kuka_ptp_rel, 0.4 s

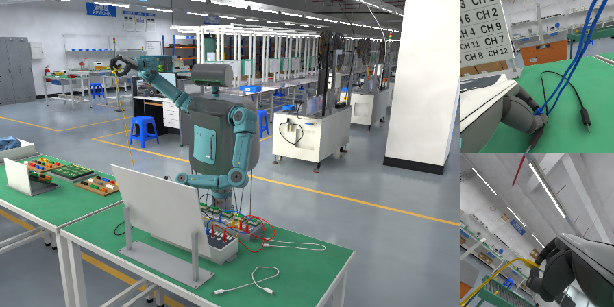R joints 141 38 -98 107 44 -70 80, 554 -144 706, 82 0 -58, 58 0 82, 0, tips 19 35 106, 19 56 109, 7 45 63. L joints 25 21 -57 94 -13 -64 109, 485 74 18, 28 -42 -86, -83 -56 0, 0, tips 19 -38 123, 17 -53 124, 7 -44 67. Torso joints 380. Base. Camera 1275 1563 832, -62 -73 -28, -76 65 1

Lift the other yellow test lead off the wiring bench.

R: PTP_REL {A1 0.49, A2 -0.63, A3 0.67, A4 -1.82, A5 1.24, A6 0.32, A7 -1.54}
R: GRIP(0.0)
